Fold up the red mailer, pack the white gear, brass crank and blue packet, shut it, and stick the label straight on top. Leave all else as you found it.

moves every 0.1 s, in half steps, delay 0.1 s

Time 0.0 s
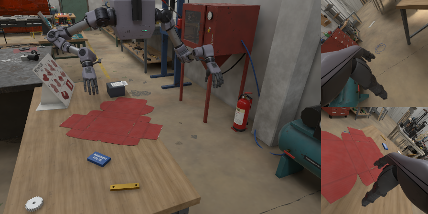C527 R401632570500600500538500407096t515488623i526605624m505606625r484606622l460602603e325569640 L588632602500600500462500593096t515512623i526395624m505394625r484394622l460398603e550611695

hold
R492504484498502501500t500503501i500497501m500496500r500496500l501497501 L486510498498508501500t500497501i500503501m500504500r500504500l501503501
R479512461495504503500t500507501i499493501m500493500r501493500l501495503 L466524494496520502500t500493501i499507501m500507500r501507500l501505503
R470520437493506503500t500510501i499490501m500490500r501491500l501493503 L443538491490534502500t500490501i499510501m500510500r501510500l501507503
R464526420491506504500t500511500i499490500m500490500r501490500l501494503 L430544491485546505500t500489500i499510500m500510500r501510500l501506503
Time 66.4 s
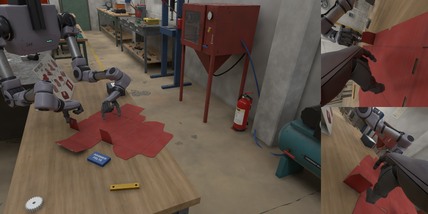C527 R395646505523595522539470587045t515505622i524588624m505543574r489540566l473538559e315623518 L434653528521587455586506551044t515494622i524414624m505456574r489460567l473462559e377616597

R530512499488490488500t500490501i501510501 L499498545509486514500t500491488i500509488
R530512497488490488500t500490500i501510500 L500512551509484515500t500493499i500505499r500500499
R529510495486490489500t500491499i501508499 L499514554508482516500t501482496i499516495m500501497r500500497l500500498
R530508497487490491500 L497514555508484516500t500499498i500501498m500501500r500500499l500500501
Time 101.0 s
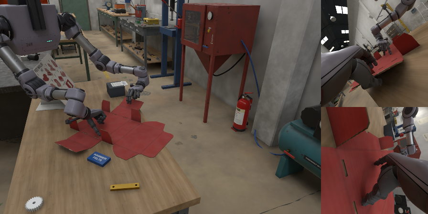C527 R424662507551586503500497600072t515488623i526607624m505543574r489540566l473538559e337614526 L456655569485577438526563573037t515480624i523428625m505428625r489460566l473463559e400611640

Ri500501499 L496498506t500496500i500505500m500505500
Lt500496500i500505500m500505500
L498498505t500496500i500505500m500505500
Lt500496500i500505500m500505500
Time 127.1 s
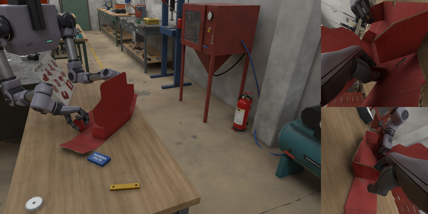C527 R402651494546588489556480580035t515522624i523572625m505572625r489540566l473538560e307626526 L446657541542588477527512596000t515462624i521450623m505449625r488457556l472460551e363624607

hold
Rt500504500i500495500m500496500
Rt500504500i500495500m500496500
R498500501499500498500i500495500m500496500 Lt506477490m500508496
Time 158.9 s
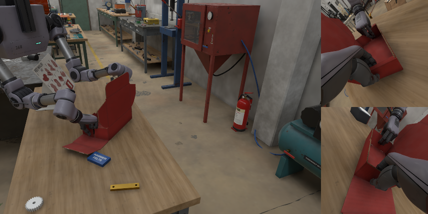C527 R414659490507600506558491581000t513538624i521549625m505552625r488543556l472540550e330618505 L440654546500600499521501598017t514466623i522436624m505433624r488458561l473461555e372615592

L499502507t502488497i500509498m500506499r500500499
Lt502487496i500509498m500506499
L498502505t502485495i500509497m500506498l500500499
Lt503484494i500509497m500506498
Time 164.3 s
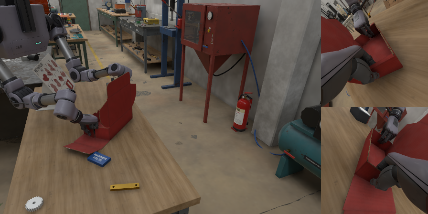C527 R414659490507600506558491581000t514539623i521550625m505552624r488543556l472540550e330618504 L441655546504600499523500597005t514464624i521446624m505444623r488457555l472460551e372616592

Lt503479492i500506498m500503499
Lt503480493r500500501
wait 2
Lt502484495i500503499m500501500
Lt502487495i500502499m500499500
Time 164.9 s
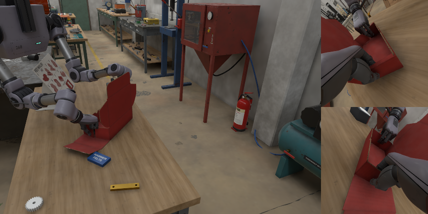C527 R414659490507600506558491581000t514539623i521550625m505552624r488543556l472540550e330618505 L441655546505600499523500597005t514465624i521446624m505444623r488457554l472460551e372616592

Lt502488497i500501500m500499501
Lt502490497i500501500m500498501
Lt502490498i500501500
Lt502491498i500500499
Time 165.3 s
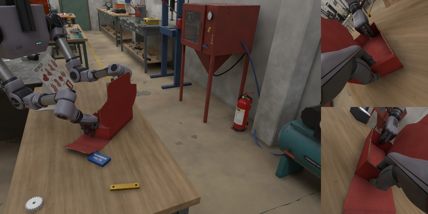C527 R414659490507600506558491581000t514539623i521550625m505551624r488543556l472540550e330618505 L442655546505600499523500597008t514466625i521446624m505442624r488457554l472460551e372616592

Lm500499500r500500503l500500501
Lr500501503
Lt502487496i500502500m500501499r500501504l500501502
L487536515t503474490i499508498m500508497r500501505
L487530515t506460479i499516493m500514493
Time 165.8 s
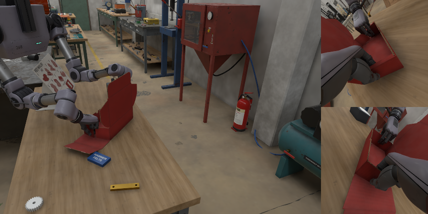C527 R415659490507600507558491581000t514539623i521550625m505551624r488543556l472540550e330618505 L442655546505600499522500597006t514465624i521446624m505443623r488457554l472460553e372616592

L486526513t507456475i499518491m500515492r500500503l500500499
L488520512t508456475i498519491m500515492r500500502
L487516510
L487512510r500500501l500499499
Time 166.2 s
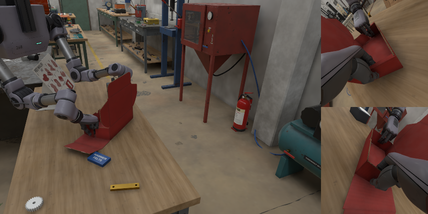C527 R415659490507600507558491581000t514539623i521550625m505551624r488543556l472540550e330618505 L442655547504600500522500597003t513463624i521446624m505444623r488457555l472460552e372616592

Ri499485493m500489494 L487510510t509457474i498519490
Lm500516491
hold
hold
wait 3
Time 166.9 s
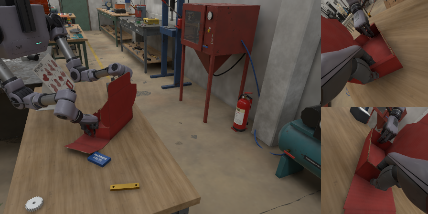C527 R414659490507600506558491581000t514539623i521550625m505551624r488543556l472540550e330618504 L441655547503600499522500597003t513463624i521446624m505444623r488456555l472459551e372616593

L494516510t507463480i499516492m500512493
L494522511t506468485i499513494m500510495
L494528511t506471487i499511495m500508496
L494534511t505474489i499510496m500507497
L494540511t505475490i499509496m500506497
L493546512t504476491i499508497m500505498
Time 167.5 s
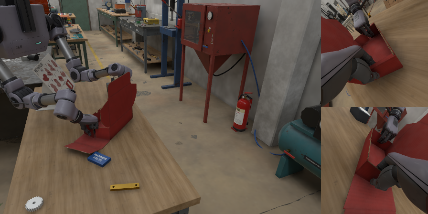C527 R414659490507600506558491581000t514539623i521550625m505551624r488543556l472540550e330618504 L442655547504600499523500597004t514464625i521447624m505444623r488457554l472459551e372616593

L493546512t504477491
Lt504478491i499507497m500504498
hold
Lt503478492i500506497
Lt503478492m500503499
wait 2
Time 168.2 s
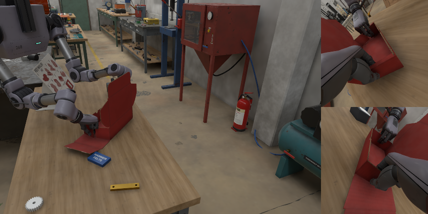C527 R414659490507600506558491581000t514539623i521550625m505551624r488543556l472540550e330618504 L442655547506600499523500597005t514465625i521447624m505444623r488457554l472459551e371616592

Lt503482495i500504499m500501500
Lt502485495i500502499m500500501
Lt502487496m500499500
Lt502488497i500501500m500499500
Lt502489497
Lt502489497i500501500m500499500
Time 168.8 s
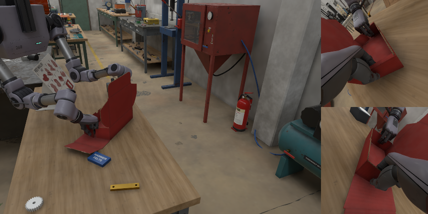C527 R415659490507600507558491581000t514539623i521550625m505551624r488543556l472540550e330618505 L442655547506600499523500597007t514466625i521446624m505443624r488457554l472459551e372616592

Lt502490497
Lr500501503l500501501
Ri499484492m500490495 Lt502486496i500502499m500501500r500501504
L487538515t504473489i499509496m500508497r500501505l500501502
L487532515t506459479i499516492m500514493
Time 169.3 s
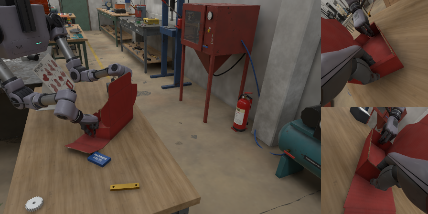C527 R415659490507600507558491581000t514539623i521550625m505551624r488543556l472540550e330618505 L442655547505600499523500597007t514466625i521446624m505443623r488457554l472460552e372616593

L486528513t508455474i498519490m500516491r500500503l500499500
L486522513l500499499
L486516513t508456474r500500502
L487512510r500500501l500500499
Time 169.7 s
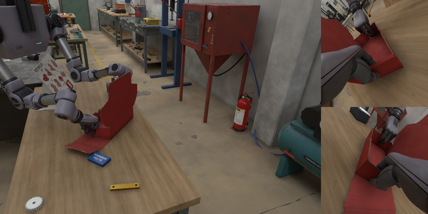C527 R415659490507600507558491581000t514539623i521551625m505551624r488543556l472540550e330618505 L442655547504600499522500597003t513464624i521447624m505444623r488457555l472460552e372616593

L489510510l500500499
hold
hold
hold
hold
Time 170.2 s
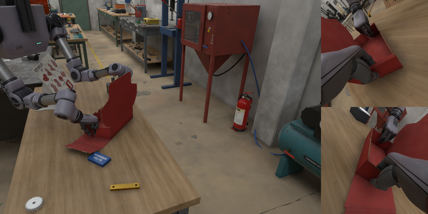C527 R414659490507600507558491581000t514539623i521551625m505551624r488543556l472540550e330618504 L442655548503600500522500597003t512464624i521447624m505444623r488457555l472460551e373616593

hold
Rt503525488i499483492
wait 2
L494516510t508462480i499516493m500512493
L494522511t507467484i499513494m500510495
L493530512t507470487i499511495m500508496
L493536512t505473489i499510496m500507497
L493544512t505474489i499509496m500506497
L493548512t504475491i499508497m500505498
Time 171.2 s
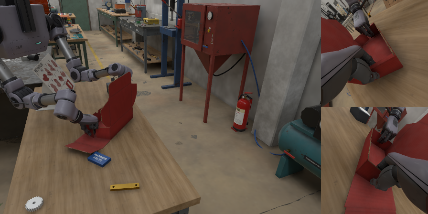C527 R414659490507600507558491581000t514539623i521551625m505551624r488543556l472540550e330618505 L442655547504600499523500597004t513465625i521447624m505445623r488457554l472460551e372616593

L493550512t504476491i499507497m500504498
Lt504477491
L492548515i500506498
Lt503477492m500503499
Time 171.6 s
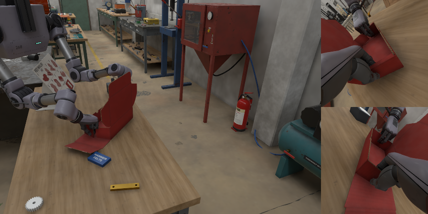C527 R414659490507600507558491581000t514539623i521551625m505551624r488543556l472540550e330618504 L442655547506600499523500597005t514466625i521448624m505445623r488457553l472460551e372616593

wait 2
Lt503481494i500504498m500501499
Lt502484495i500502499m500499500
Lt502486496
Lt502487497i500501500m500499501
Lt502488497
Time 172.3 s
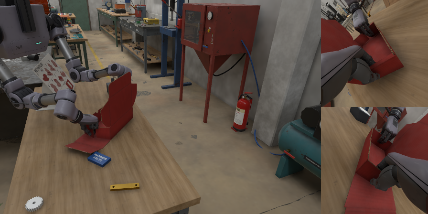C527 R414659490507600507558491581000t514539623i521551625m505551624r488543556l472540550e330618505 L442655547506600499523500597007t514467625i521447624m505443623r488457553l472460551e372616593

Lt502488497i500501500m500499501
Lt502489497r500500503
Lr500500504l500500501
L487546515t502485496i500502499m500501499r500501505l500501501
L489540514t504472489i499509496m500507496l500501502
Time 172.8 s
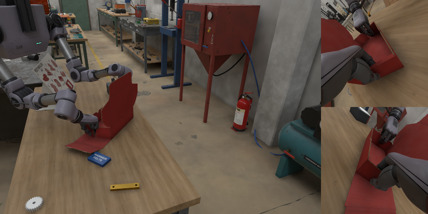C527 R415659490507600507558491581000t514539623i521551625m505551624r488543556l472540550e330618505 L443655547506600499523500597008t514467625i521446625m505443624r488457553l472460552e372616593

L490534511t506458478i499516492m500514492
L491528509t508454473i498519490m500516491r500500504l500500499
L492522506t508454473r500500503
L495516504r500500502
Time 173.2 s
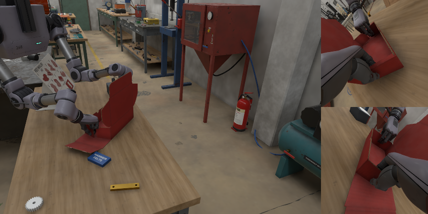C527 R415659490507600507559491581000t514539623i521551625m505551624r488543556l472540550e330618505 L443655547505600500523499597003t513465625i521448624m505445623r488457554l472461552e373616593

Rt503524490i499482492m500491496 L497510504l500499499
hold
hold
hold
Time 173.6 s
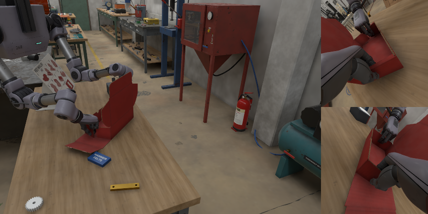C527 R415659490507600507559491581000t514539623i521551626m505551624r488543556l472540550e330618504 L443655547503600500522499597003t512465625i521448624m505445623r488457554l472460551e373615593

hold
L496510502
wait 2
L497514504
L497520504
L497526504
L497530504
L497534504
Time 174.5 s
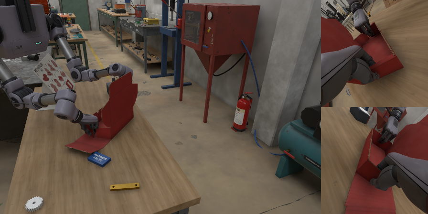C527 R415659490507600507559491580000t514539623i521551626m505551624r488543556l472540550e330618504 L443655547504600500523499597003t512465625i521448624m505446623r488457554l472460551e373615592

L497538504
L497540504
hold
hold
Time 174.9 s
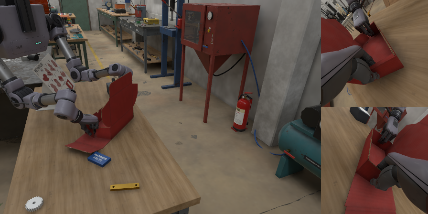C527 R415659490507600506559491581000t514539623i521551626m505551624r488543556l472540550e330618504 L443655547505600500523499597003t513466625i521449623m505446622r488457553l472460551e373615592

Rt503525489i498481491 L495540504501496515500t507459479i499514493m500511494
L497544504501496517500t506464483i499511495m500508496
L497546504502498519500t506468486i499510496m500506497
L498548505502498519500t505470488i499508497m500505498
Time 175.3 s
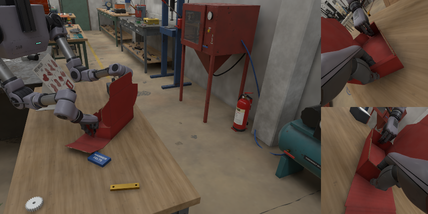C527 R415659490507600506559491580000t513539623i521551626m505551624r488543556l472540550e330618504 L443655547504600501523498597004t513467625i521449623m505447622r488458552l472460551e373615592

Lt505471489i499507497m500504498
R496502502500500500500 L496502502500500500500t504472490i500506498m500503499
hold
Lt504475490i499508496m500505497
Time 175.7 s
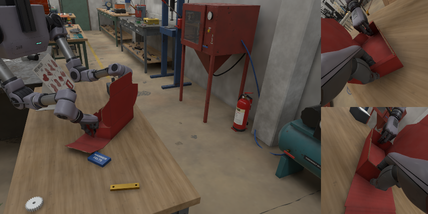C527 R414659490507600506559491580000t513539623i521550625m505551625r488543556l472540550e330619504 L442655547507600502524497597004t513465625i521447625m505444624r488457555l472460551e373616591

Li499510495m500507496
hold
Lt504476491i499509496m500506497r500500501
R497506499 L500504500t504477492i499508497m500505498
R498510501
